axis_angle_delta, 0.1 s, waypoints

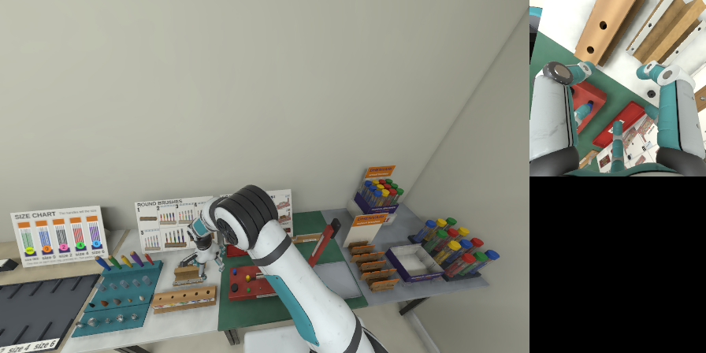R 475 379 144, 0 0 -100, 95 -30 0, 100, tips 0 -63 147, 53 -17 147, 32 45 147, -33 45 147, -54 -18 147. Base. Camera 29 180 956, 80 -9 -60, -11 -99 0

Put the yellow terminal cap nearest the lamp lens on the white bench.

position: -0.6 -1.9 0.0; rotation: -0.25 0.22 0.94 0.3; gripper: 8.1; thumb: 0.0 0.9 0.0; index: -1.1 0.4 0.0; middle: -0.7 -0.9 0.0; ring: 0.7 -0.9 0.0; little: 1.1 0.4 0.0
base: 0.0 0.0 0.0
